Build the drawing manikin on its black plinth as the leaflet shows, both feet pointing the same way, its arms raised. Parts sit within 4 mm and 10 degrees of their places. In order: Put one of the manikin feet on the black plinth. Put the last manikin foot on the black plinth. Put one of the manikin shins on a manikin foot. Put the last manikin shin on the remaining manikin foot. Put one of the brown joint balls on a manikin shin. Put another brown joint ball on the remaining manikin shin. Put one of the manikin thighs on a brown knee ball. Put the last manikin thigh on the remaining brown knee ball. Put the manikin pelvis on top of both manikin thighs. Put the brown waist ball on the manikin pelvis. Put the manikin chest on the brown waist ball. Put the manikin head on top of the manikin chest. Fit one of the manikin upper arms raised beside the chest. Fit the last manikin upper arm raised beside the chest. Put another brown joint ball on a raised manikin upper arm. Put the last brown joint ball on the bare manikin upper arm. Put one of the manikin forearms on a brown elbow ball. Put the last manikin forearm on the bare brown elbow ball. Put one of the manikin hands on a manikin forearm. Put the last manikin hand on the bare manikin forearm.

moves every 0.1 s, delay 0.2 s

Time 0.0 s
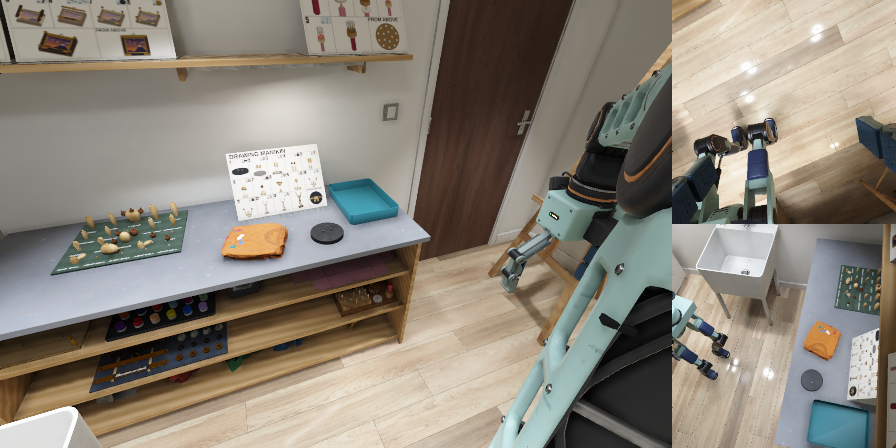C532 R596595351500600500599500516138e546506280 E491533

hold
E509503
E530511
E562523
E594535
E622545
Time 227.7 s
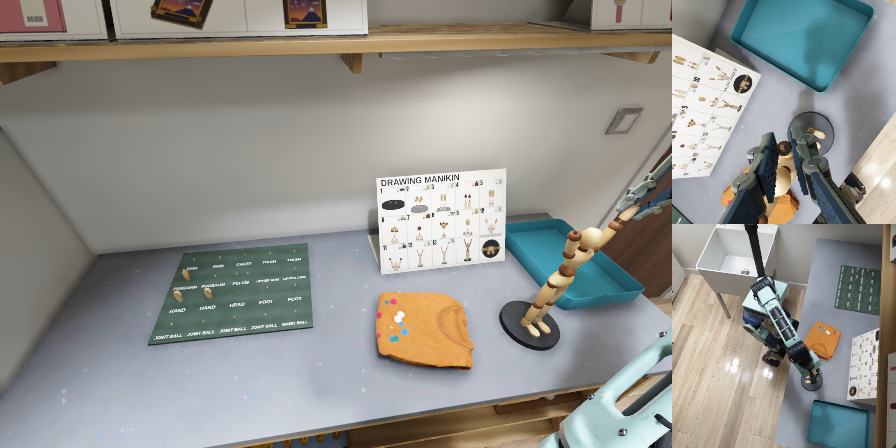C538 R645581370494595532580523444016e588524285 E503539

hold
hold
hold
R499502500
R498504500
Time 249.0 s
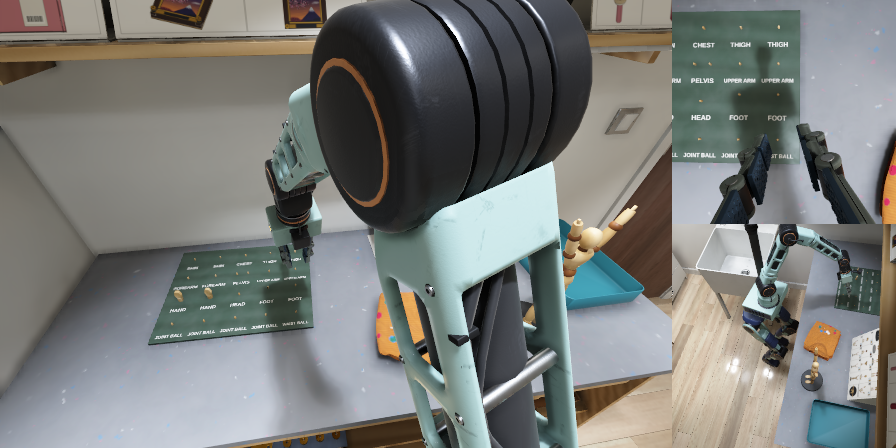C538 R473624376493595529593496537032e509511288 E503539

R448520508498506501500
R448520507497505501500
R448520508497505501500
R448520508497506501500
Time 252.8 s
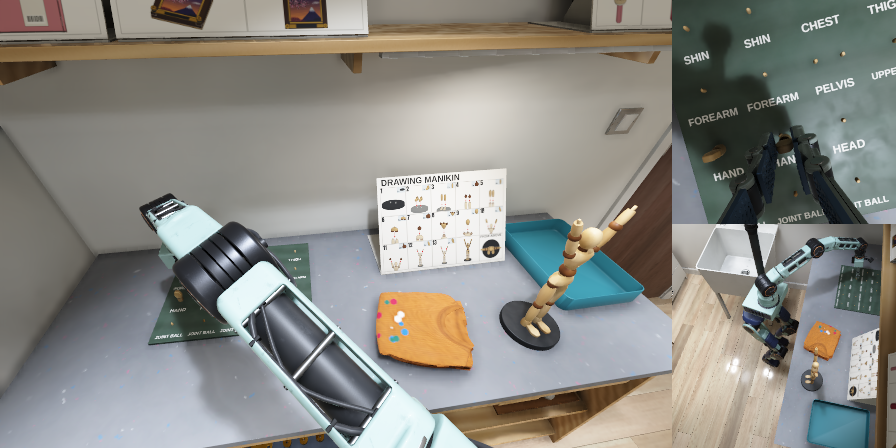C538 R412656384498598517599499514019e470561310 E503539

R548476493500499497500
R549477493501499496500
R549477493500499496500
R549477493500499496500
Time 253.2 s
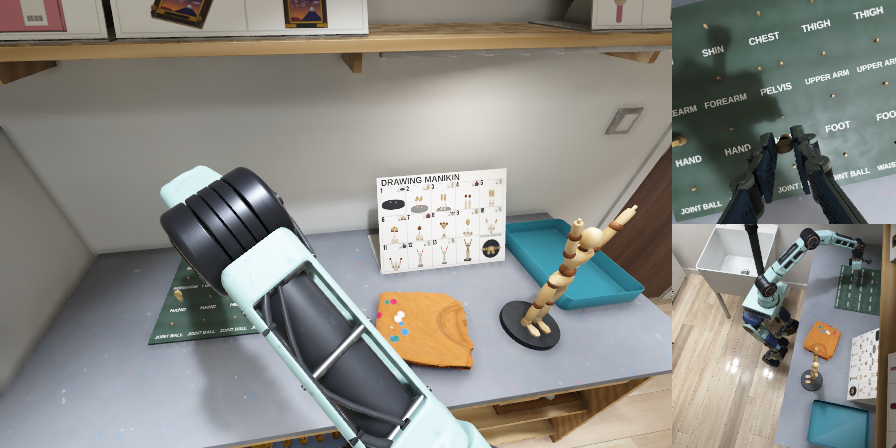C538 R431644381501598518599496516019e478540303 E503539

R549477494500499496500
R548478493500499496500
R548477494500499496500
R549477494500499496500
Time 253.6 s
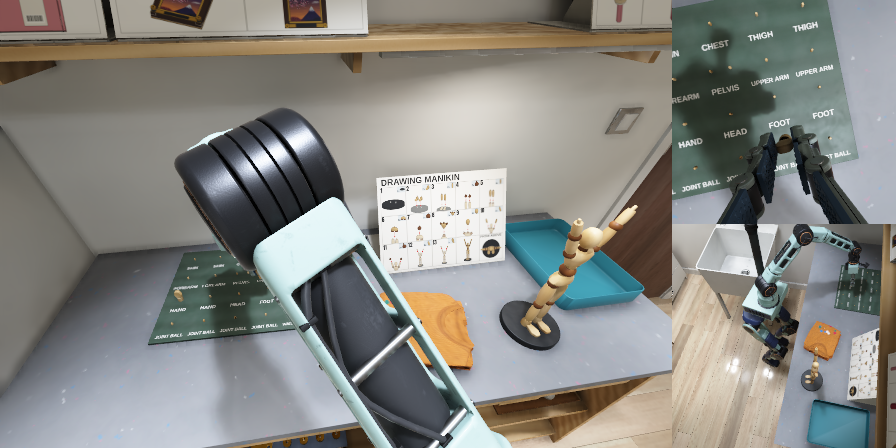C538 R453634378505598520598491518019e488526297 E503539

R549477493500500497500
R549477493500500497500
R549477493500499496500
R548478493500499496500
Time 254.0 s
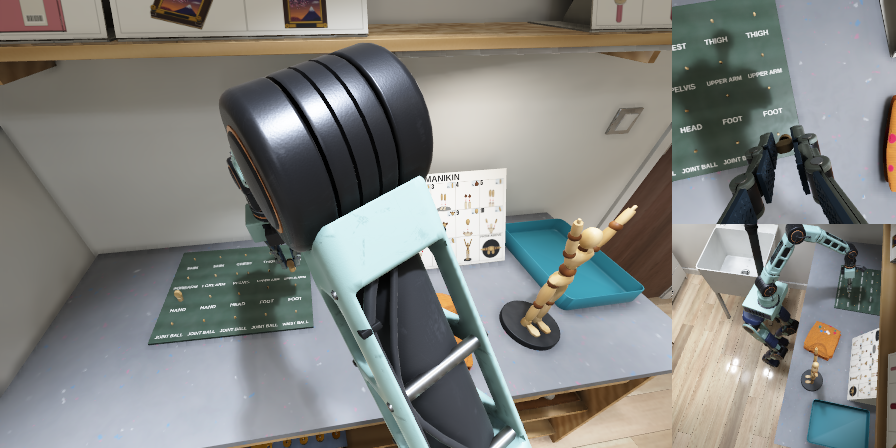C538 R474624376509597521597487519019e500515290 E503539

R549478494500499496500
R548477494500499497500
R549477494500499497500
R549477493500499496500
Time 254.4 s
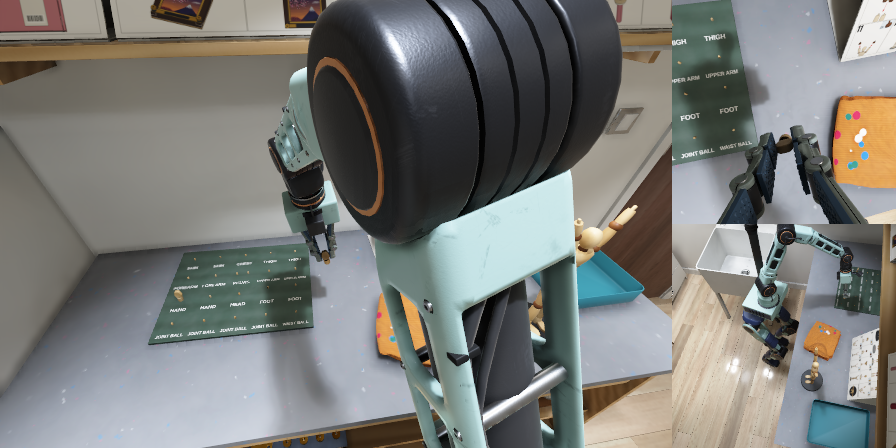C538 R495614373513597522596482521019e512508283 E503539

R549478493500499496500
R548477494501499496500
R549477493
R548477493500499497500
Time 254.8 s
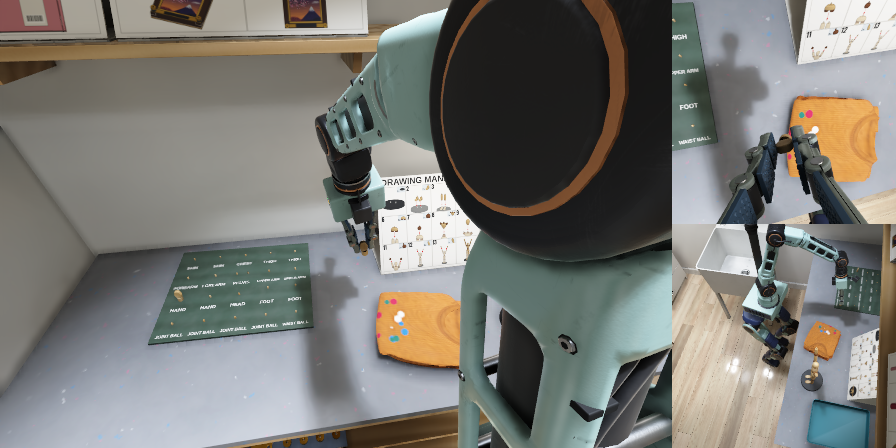C538 R516604370517596523595478522019e524504275 E503539

R548478494500499496500
R548478494500499496500
R548478493501499496500
R549477493
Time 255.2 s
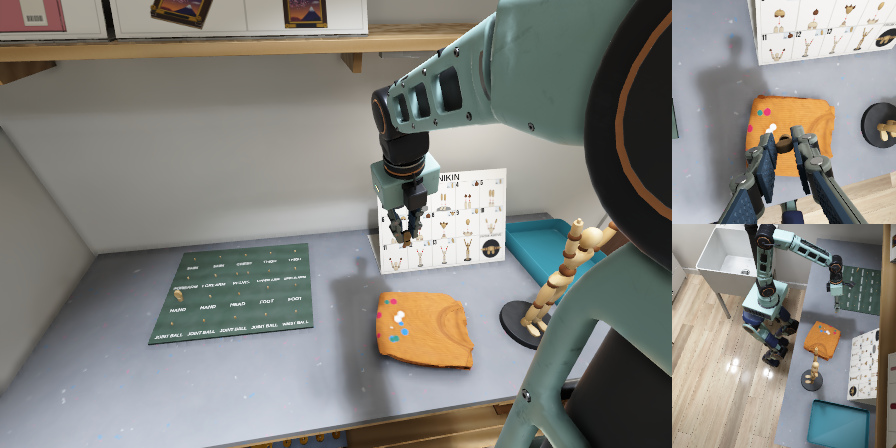C538 R538594367520595524594474524019e533501267 E503539

R549477493500499497500
R548477494500499496500
R548478494500499496500
R549477494501500497500
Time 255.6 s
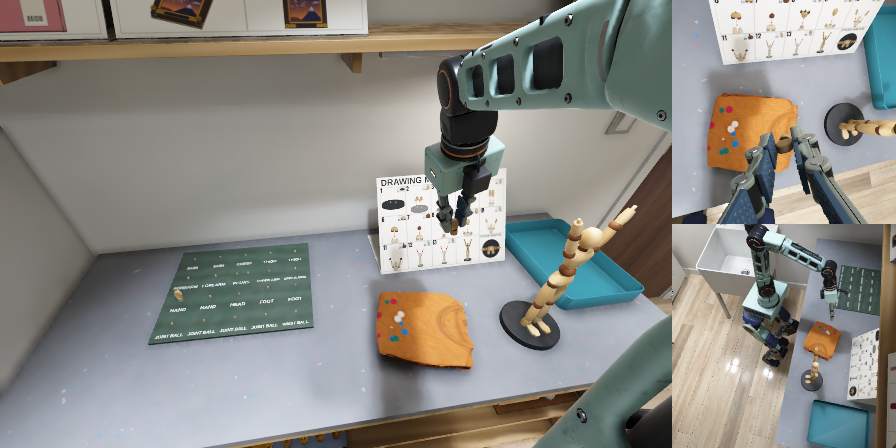C538 R559584364523594526592470525019e539501260 E503539

R549478494501500497500
R549479493500499497500
R549482494500499496500
R547485495
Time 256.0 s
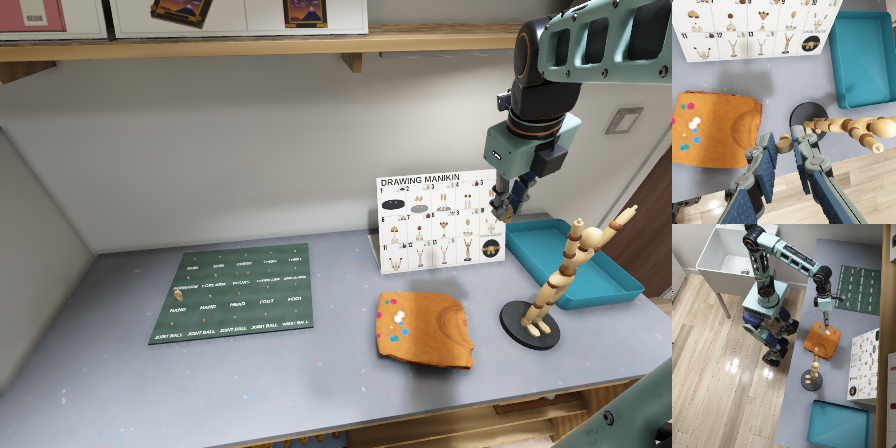C538 R580574362527592527590466526019e541501258 E503539

R537494497501500497500
R524502499
R511504500500500498500
hold
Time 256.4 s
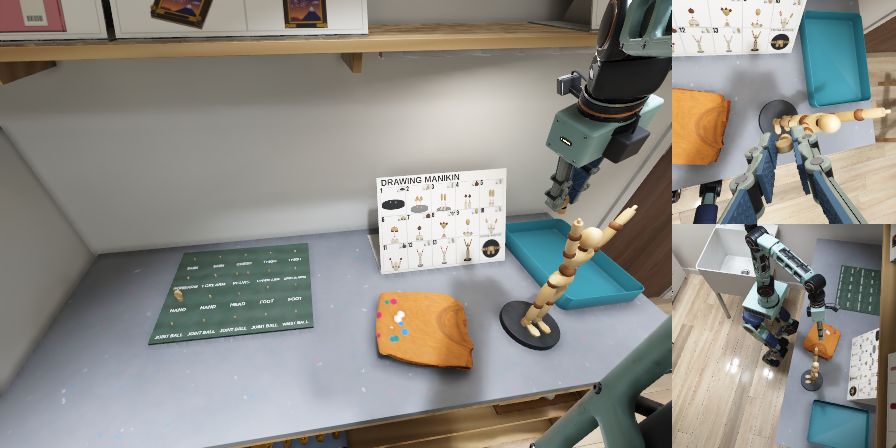C538 R600569360530591527589463527019e540501261 E503539

hold
hold
R505500498
R509500496
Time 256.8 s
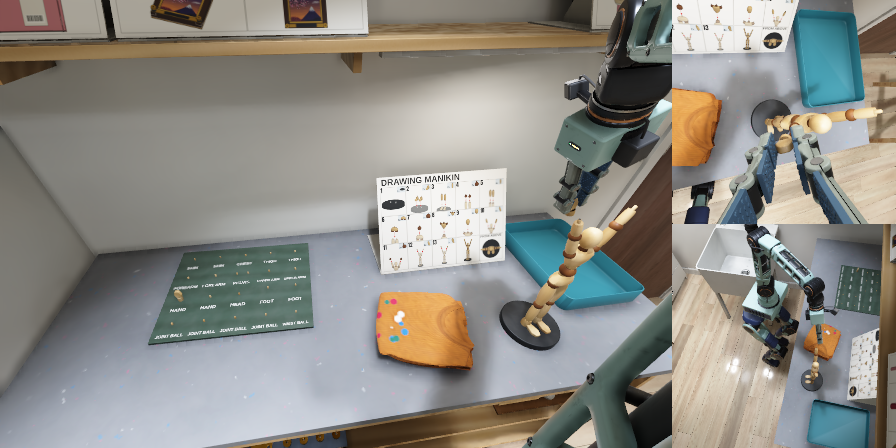C538 R603569360532591527588461527019e540501262 E503539

R510501496501499501500
R508501497
R506502498
R503502500
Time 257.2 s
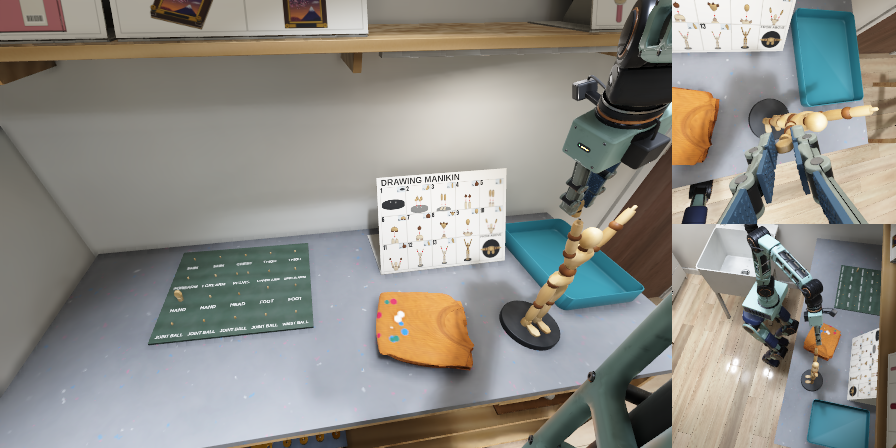C538 R605570358531591528588462527019e540501263 E503539

R502504500
R502505500
R502505501
R502504501
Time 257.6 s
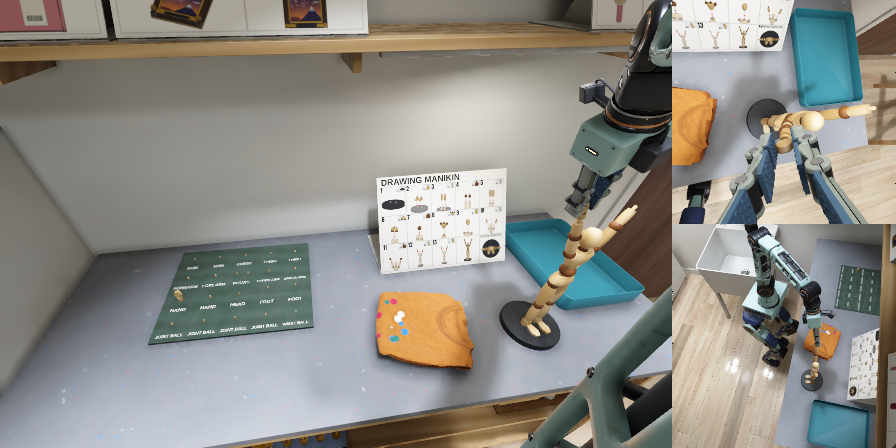C538 R607571358531591528588462528019e540501263 E503539

hold
hold
hold
R500502500
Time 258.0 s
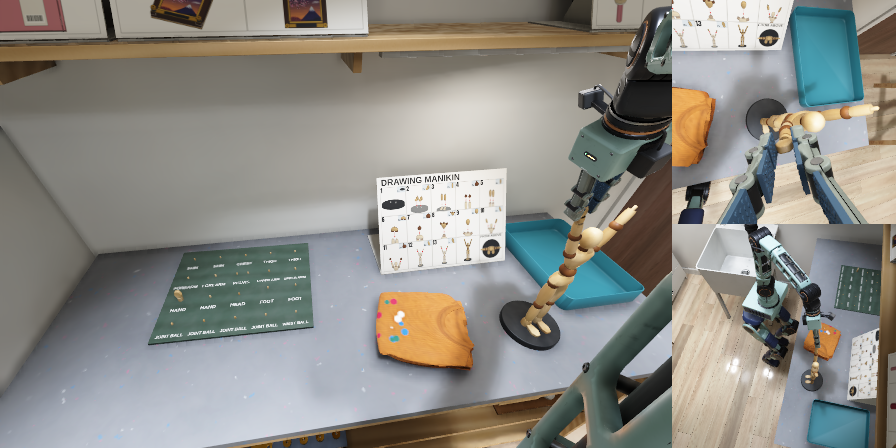C538 R608572358531591528588462527019e540501264 E503539

R501504500
hold
R501502500500501501510
hold
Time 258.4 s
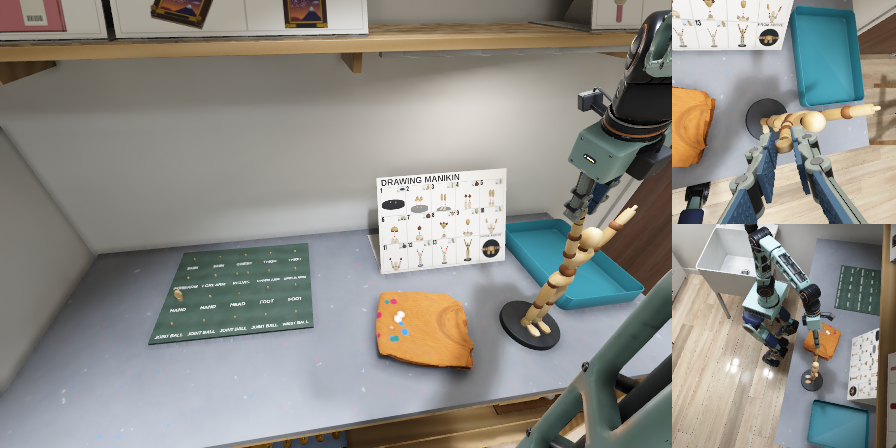C538 R608573358531591528588462527019e540501264 E503539

R501500501500500500500
R500500500
R500500500
hold
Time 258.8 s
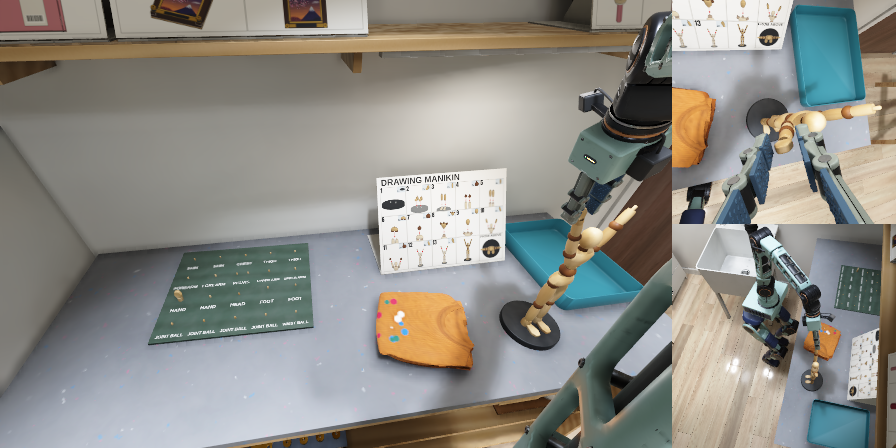C538 R609574358530591528589462527029e540501265 E503539

hold
hold
R496490499499499500500
R489480498499498500500
R475477498497494502500
